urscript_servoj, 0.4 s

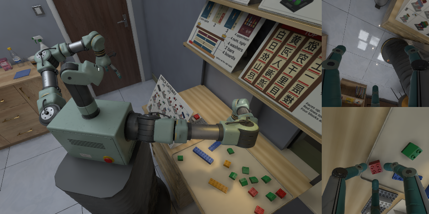R joints 48 86 -69 84 -114 82 31, 347 -621 48, 0 0 -100, -54 84 1, 46, tips 0 -31 147, 27 16 146, -27 15 146. L joints 112 37 -93 99 -112 120 -69, 483 180 336, 0 0 -100, 0 -100 0, 142, tips 0 82 147, 71 -41 147, -71 -41 147. Torso joints 368. Base. Camera -359 -390 944, 69 20 -70, 20 -98 -8
servoj([0.8436, 1.5043, -1.2040, 1.4677, -1.9863, 1.4318, 0.5487]) # right
rq_move(173) # right
set_thumb([0.000, -0.031, 0.147]) # right
set_index([0.027, 0.016, 0.146]) # right
set_middle([-0.027, 0.015, 0.146]) # right
servoj([1.9609, 0.6461, -1.6240, 1.7246, -1.9539, 2.1022, -1.1968]) # left
rq_move(0) # left
set_thumb([0.000, 0.082, 0.147]) # left
set_index([0.071, -0.041, 0.147]) # left
set_middle([-0.071, -0.041, 0.147]) # left
set_torso([0.368])
set_base([0.000, 0.000, 0.0000])

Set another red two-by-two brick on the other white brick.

servoj([0.8061, 1.5099, -1.1706, 1.4684, -1.9809, 1.4224, 1.2665]) # right
set_thumb([0.000, -0.030, 0.147]) # right
set_index([0.027, 0.015, 0.147]) # right
set_base([0.000, 0.000, 0.0002])
